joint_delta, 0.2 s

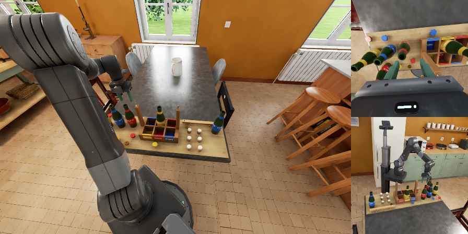R joints 26 36 75 0 69 28, 505 -293 283, 0 0 -100, -81 -58 1, 56. Torso joints 484. Base. Head -49 48. Camera -117 -61 763, 44 -50 -74, -75 -66 0

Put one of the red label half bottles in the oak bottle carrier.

R479524500502474520500 B500500500 E501500
